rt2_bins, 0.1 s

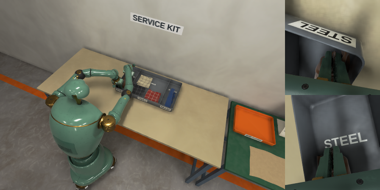R 807 -113 27, 44 13 -89, -3 -99 -16, 6. L 616 -104 28, 17 -24 -96, 3 97 -23, 6. Base. Camera -350 -621 1287, 60 17 -78, 36 -93 7

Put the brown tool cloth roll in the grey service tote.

0 128 128 128 128 128 128 210 129 128 127 128 128 129 233 128 128 128
